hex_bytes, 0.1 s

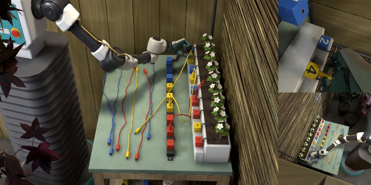R 244 1130 1611, 84 41 -36, 39 0 92, 2, tips 14 34 108, 19 57 108, 7 45 63, -10 43 56, -22 41 51. Base. Camera 1242, -2 65 76, 100 4 0

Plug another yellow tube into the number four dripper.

7EB8107F3800800800FFB7E979A8337F785B82F800800800800800800800800800800800800
